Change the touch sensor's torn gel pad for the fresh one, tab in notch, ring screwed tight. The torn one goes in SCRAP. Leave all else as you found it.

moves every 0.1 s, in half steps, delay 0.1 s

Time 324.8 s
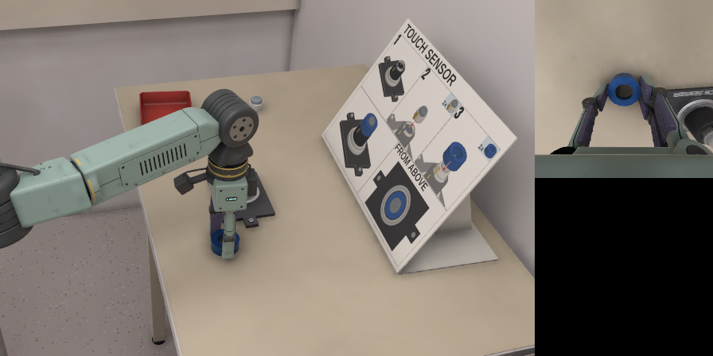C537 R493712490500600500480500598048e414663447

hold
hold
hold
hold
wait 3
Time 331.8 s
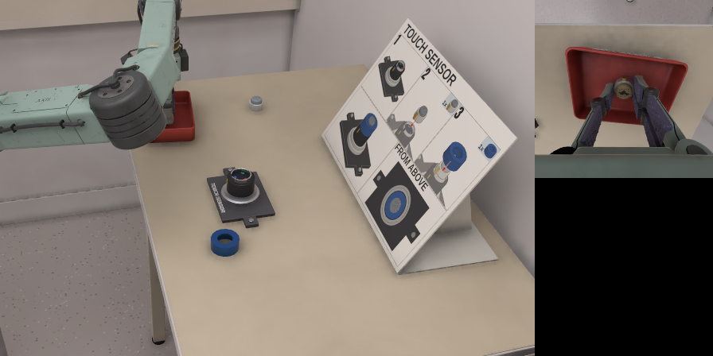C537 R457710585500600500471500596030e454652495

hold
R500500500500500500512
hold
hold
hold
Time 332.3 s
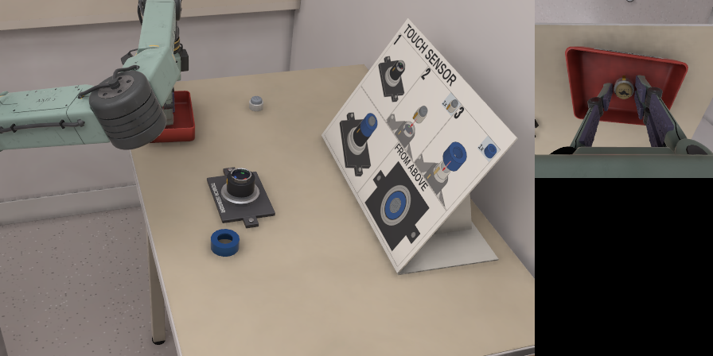C537 R457710585500600500471500596040e454652495

hold
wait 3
R500478500
R503452501501502502510
R519428507500514500500
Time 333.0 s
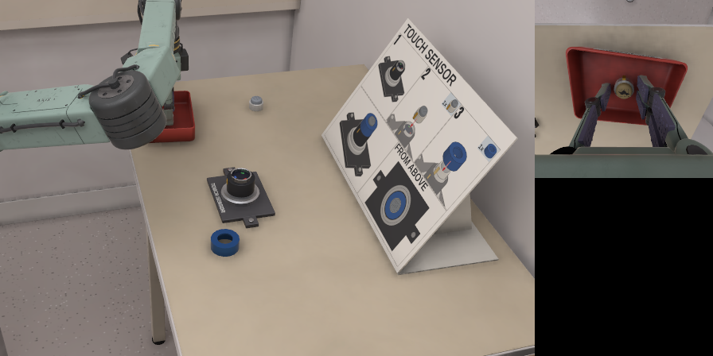C537 R457707585500600500471500596042e453651495

R540422515500526500500
R569444528500530500500
R594474538500530500500
R606496542500530500500
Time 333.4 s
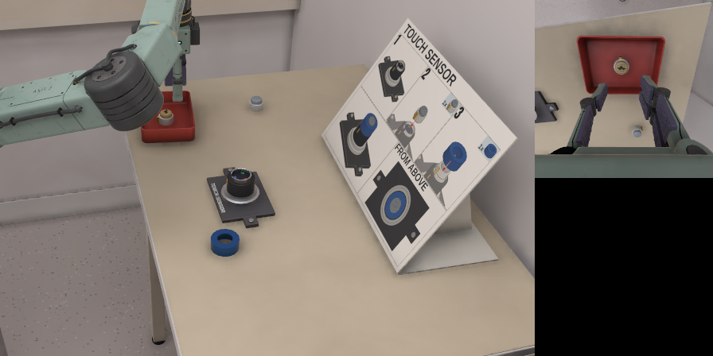C537 R467693589500600500488500599052e454646502

R610502544499530498500
R609502543499530498500
R609504543501530497500
R599518537501526497500
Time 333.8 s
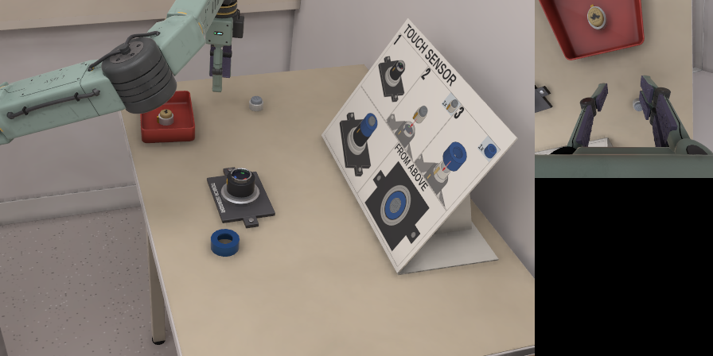C537 R490693598499600500510500599052e458648517

R580532530501522497500
R550540520501514497500
R524540509
R507528503
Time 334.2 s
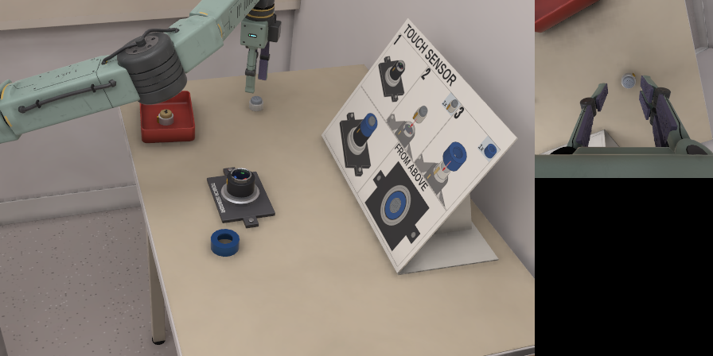C537 R504699603499600500523500597052e460652526

hold
R500502500
hold
hold
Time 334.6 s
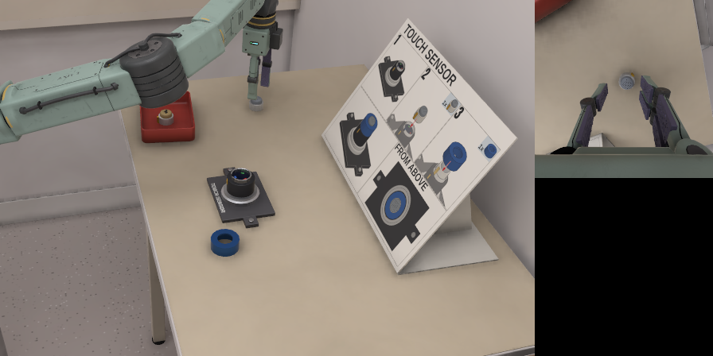C537 R504702603500600500523500597052e460653525

hold
R501504502500522500493
R502508503500548500500
R503512505500566500500e497488507
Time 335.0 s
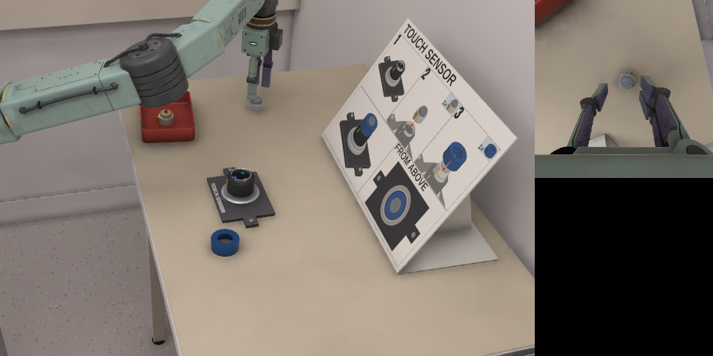C537 R504702604500600500538500592048e460653525

R503514505500572500500
R500522504500570500500
R500532504500556500500
R501534502500536500500
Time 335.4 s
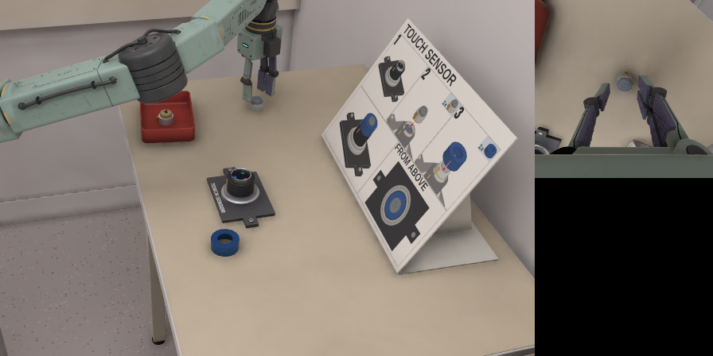C537 R505707605500600500576500564045e460652526

R500528500500514500479
hold
R500506500
hold
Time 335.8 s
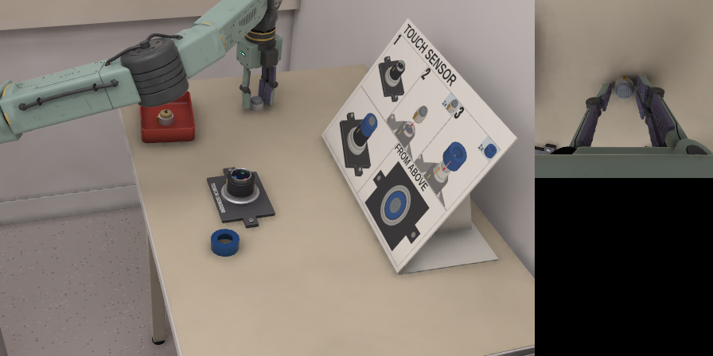C537 R505711605500600500580500559033e460653526

hold
hold
hold
hold
R500478500500496500492
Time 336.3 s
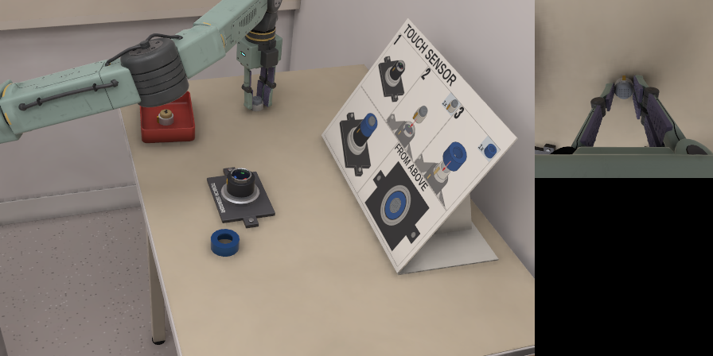C537 R505711605500600500580500560030e460653526

R501454497500488500500
R499426487500474500500
R496414472500460500500
R496422441500452500500
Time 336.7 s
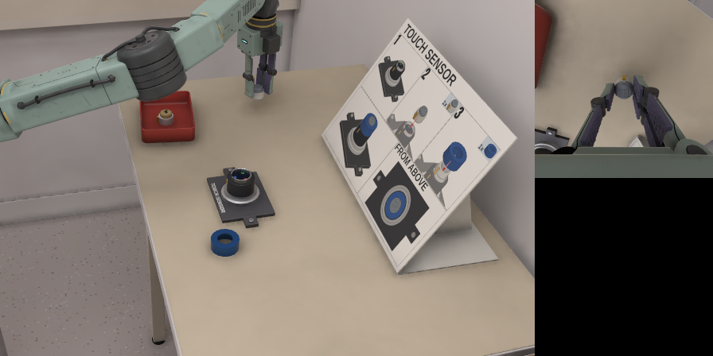C537 R504700603500600500572500570030e459650526

R494446414500452500500
R492472397498456501500
R491488390498458501500
R490496386498458501500
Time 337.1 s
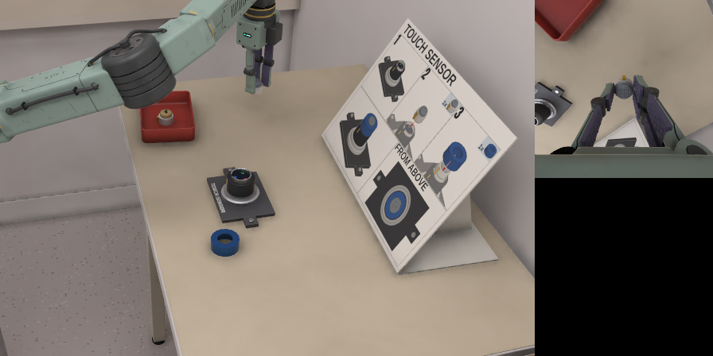C537 R503690585501600500545499589030e456645512

R491498388499460503500
R492498389499462503500
R492498389498462501500
R491498388498460501500
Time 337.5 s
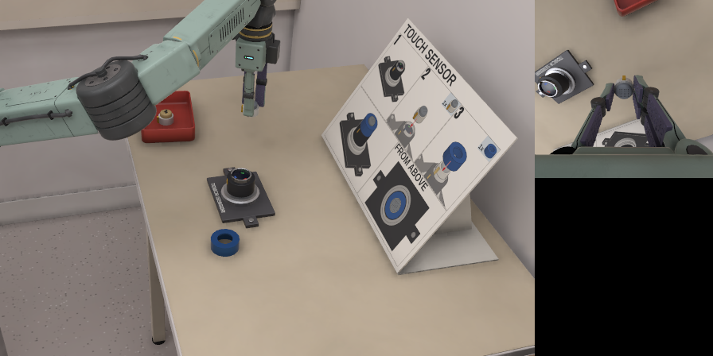C537 R501689559501600500514499599030e449647487

R490498389498460501500e457510423
R491498388498460501500
R491498390500462500500
R492508401500464500500
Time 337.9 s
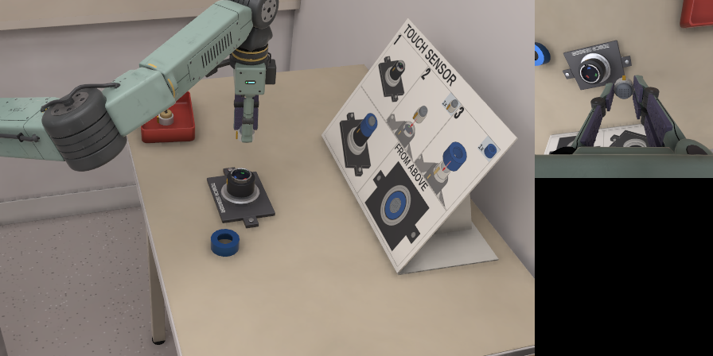C537 R499688539501600500488500599030e442649475

R495520420498470501500
R496530453498482501500
R498532482
R499522498
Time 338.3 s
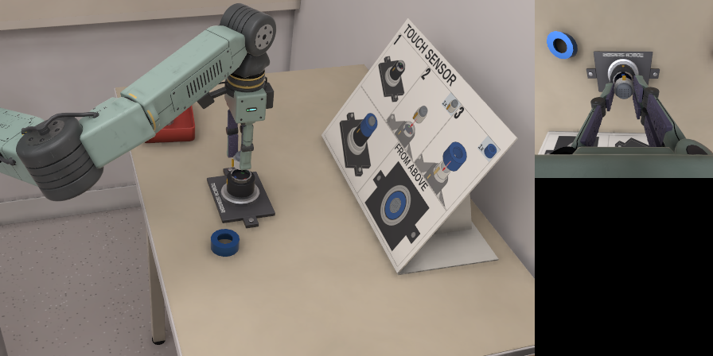C537 R498693524500600501471500596030e435654465

R500510500
hold
hold
hold
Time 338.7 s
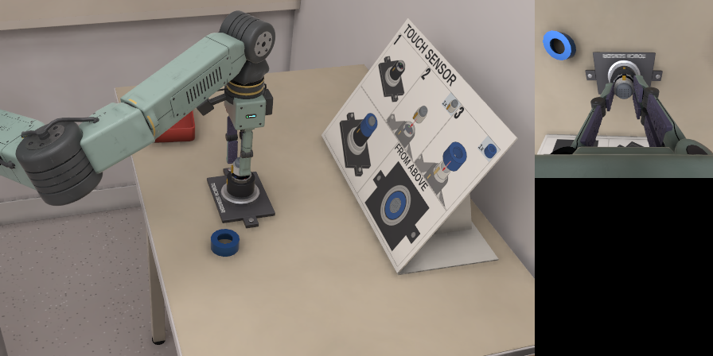C537 R498695524500600500471500596030e435656464

hold
R500504500
R500508500
R500512500
R500510500
R500510500
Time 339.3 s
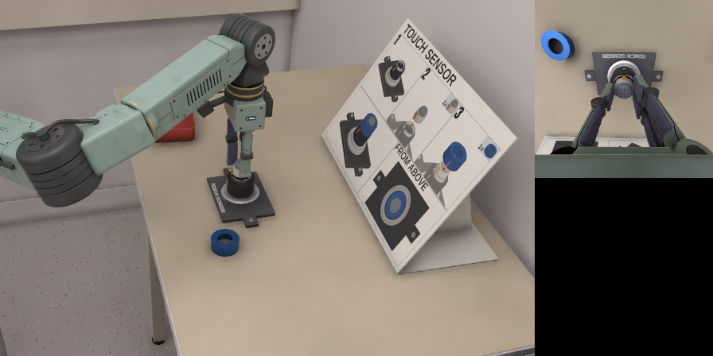C537 R498697524500600500471500596030e435657463

R500510500
R500508500
hold
hold
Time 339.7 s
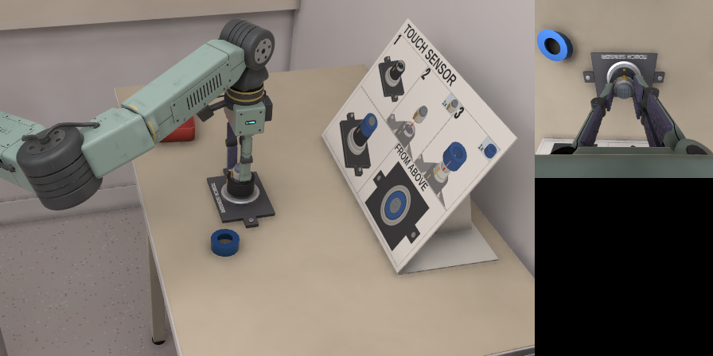C537 R498698524500600500471500596030e435657463

R500502500500500500510
hold
hold
hold
hold
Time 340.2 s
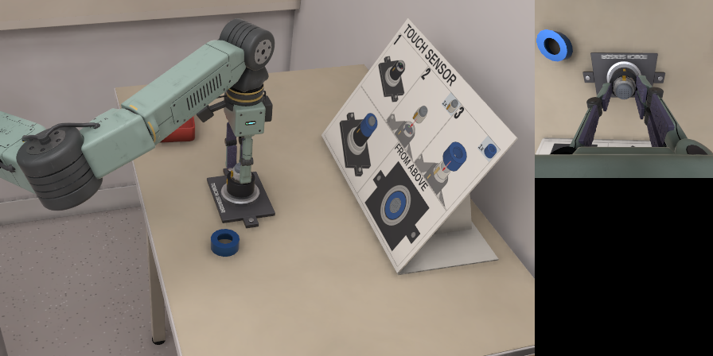C537 R498698524500600500471500596040e435658463

hold
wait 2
R500480500
R500458496500500500526
R496446474500504500500
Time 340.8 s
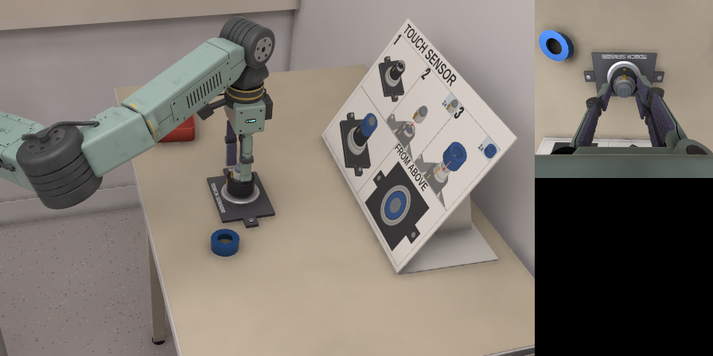C537 R498694524500600500471500596040e435656464

R491452447500506500500
R486476417500508500500
R482500400498508501500
R483516393499508503500
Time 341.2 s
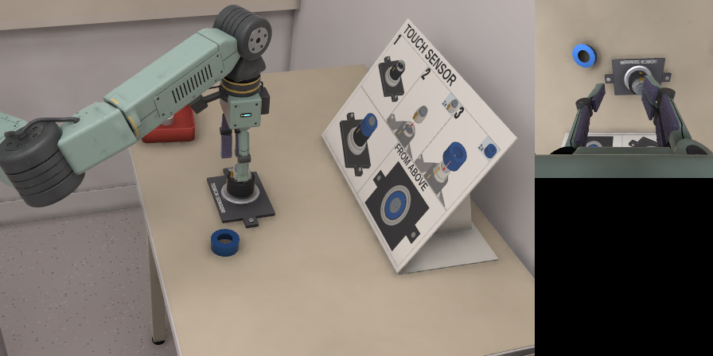C537 R496689509500600500476500597066e426655457

R483524397501506502500
R486544417500504500500
R489562445
R495560473498502501500e479524482
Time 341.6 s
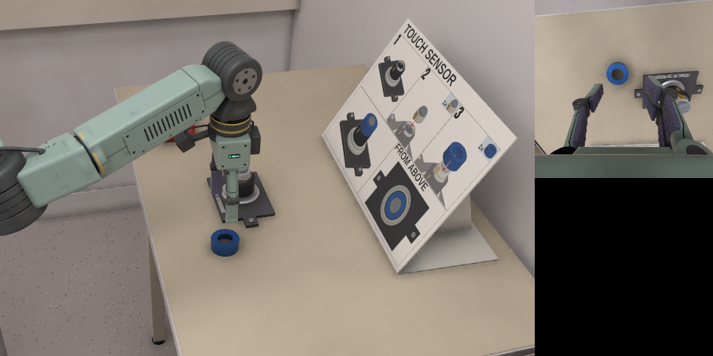C537 R493695493500600501479499598066e418659450

R499544491
R499520498
R500508500
hold
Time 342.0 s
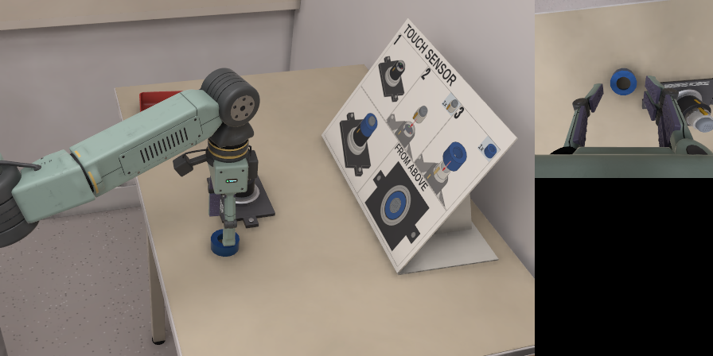C537 R493703490500600500480500598066e416663448

hold
hold
R500520500500500500494
R500538500
R500544500
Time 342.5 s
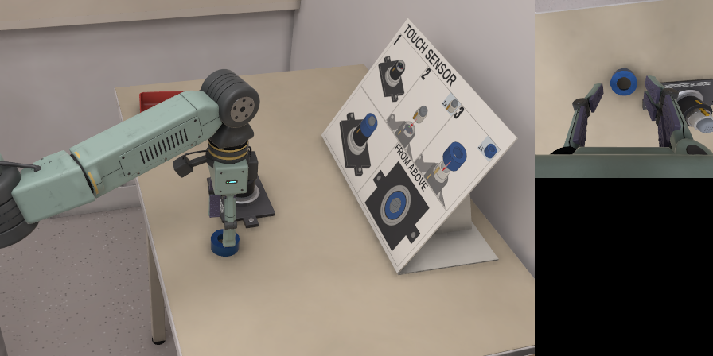C537 R493704490500600500480500598066e416664448

R500536500
R500520500
R500508500
hold
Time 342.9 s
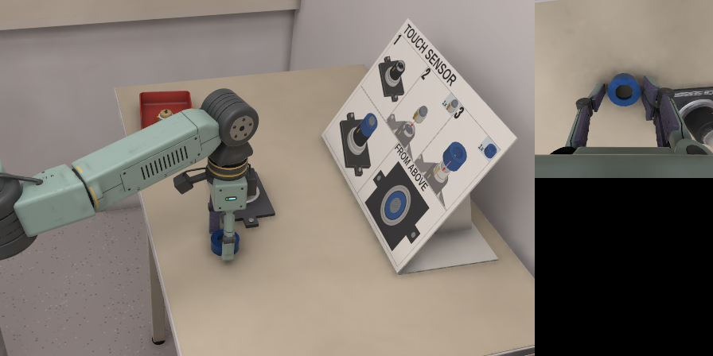C537 R493712490500600500480500598060e415668447

R500500500500500500482
hold
hold
hold
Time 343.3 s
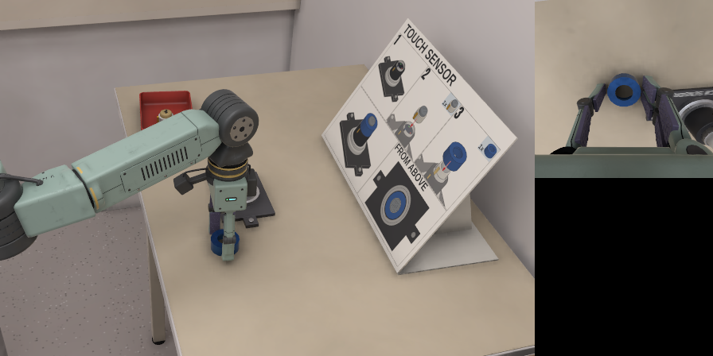C537 R493712490500600500480500598055e415668447

hold
hold
hold
R500500500500500500490
hold
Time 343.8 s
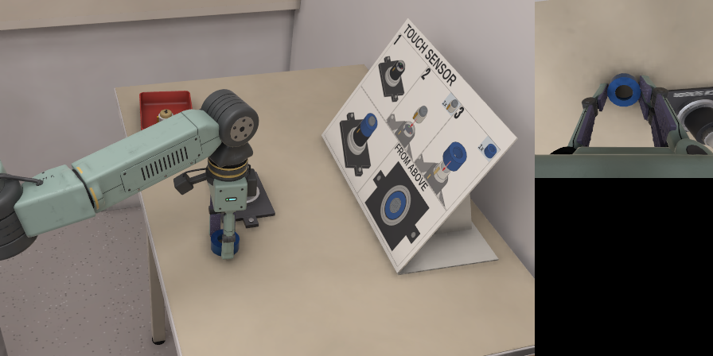C537 R493712490500600500480500598049e415668447

hold
hold
hold
R500480500500498500500
R500456500500496500500
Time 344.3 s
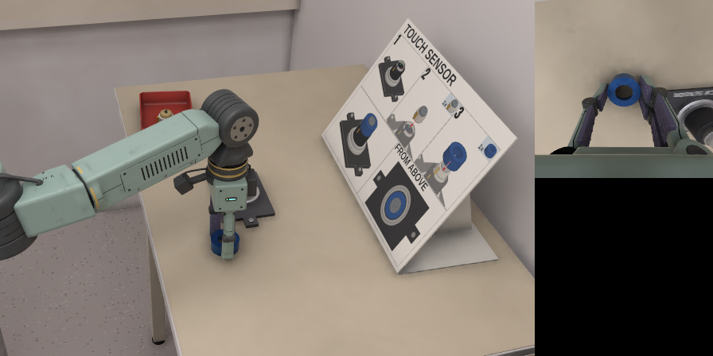C537 R493712490500600500480500598048e415668447

R500424500500490500500
R501406506500486500500
R504406526500482500500
R508420551500480500500
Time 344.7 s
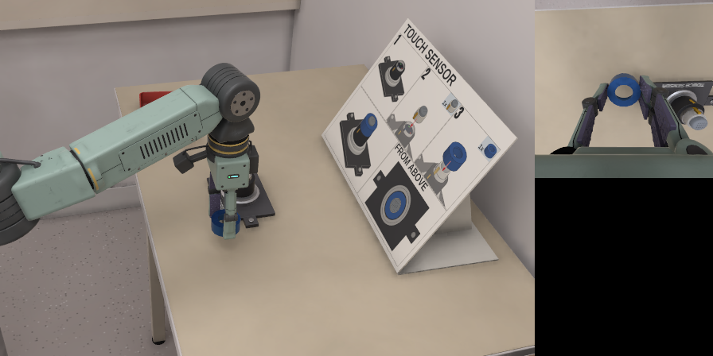C537 R493695491500600500472500596048e418659450

R514450579500480500500
R516476598500482500500
R517494607500484500500
R518500604500484500500
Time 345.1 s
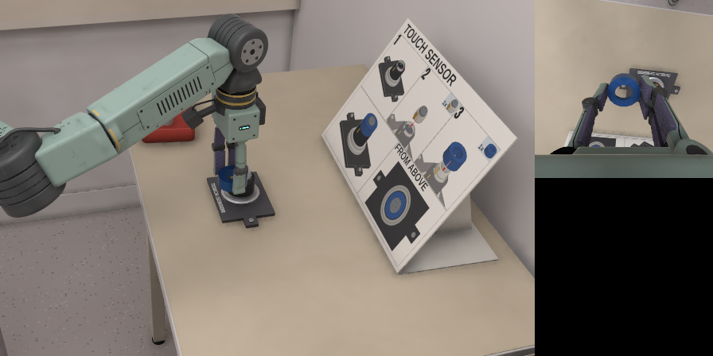C537 R496686508500600500459500591048e428654459

R515514585500486500500
R510528557502490499500
R505536530
R501534509
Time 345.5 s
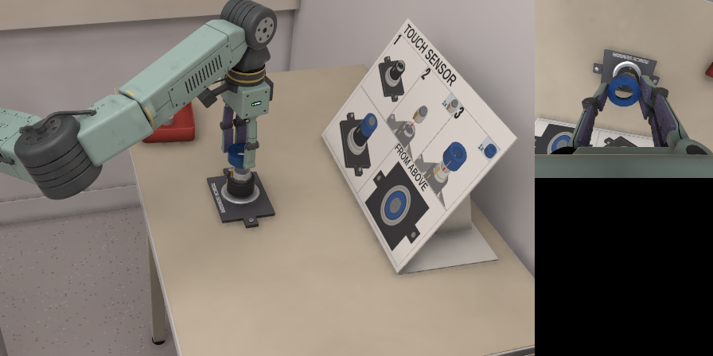C537 R498689523500600500452500588048e435654465

R500522500
hold
R500502500
R500500500
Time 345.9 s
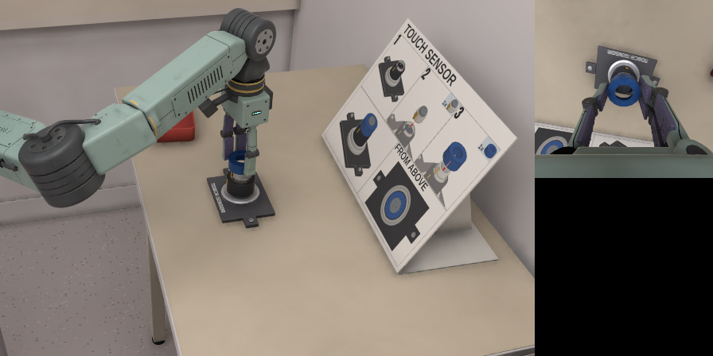C537 R498694525500600500451500587048e435657464

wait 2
R499502498
R497506499
R497510499
R500512500
R500512500
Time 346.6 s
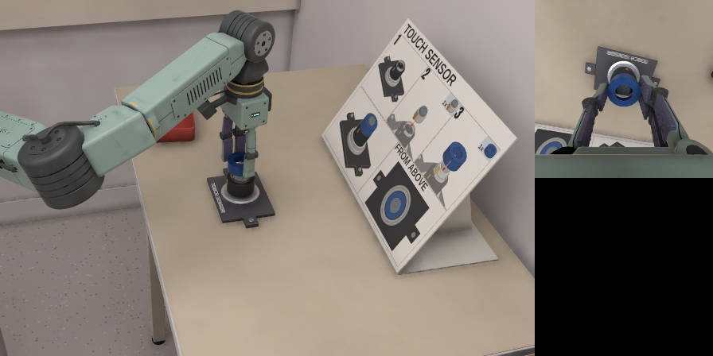C537 R498695524500600500451500587048e435658463

R501510502
R503508501
R500508500
R500510500
